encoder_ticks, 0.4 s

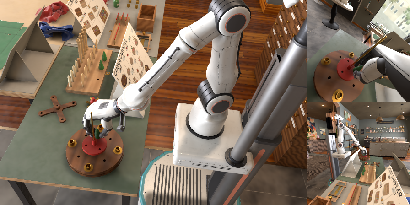R joints -18 2 144 -110 20 123, 512 105 97, 8 2 -100, 99 -15 8, 16, tips 22 49 176, 33 85 178, 9 88 177, -14 58 89, -30 54 77. Torso joints 522. Base. Camera 286 770 1059, 1 -68 -74, -99 -10 9
1838,2070,3687,797,2272,3446,16,22,49,176,33,85,178,9,88,177,-14,58,89,-30,54,77,522,0,0,2048

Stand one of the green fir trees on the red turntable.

1837,2070,3685,805,2271,3439,19,22,48,176,33,87,178,9,90,177,-14,58,89,-29,54,77,522,0,0,2048
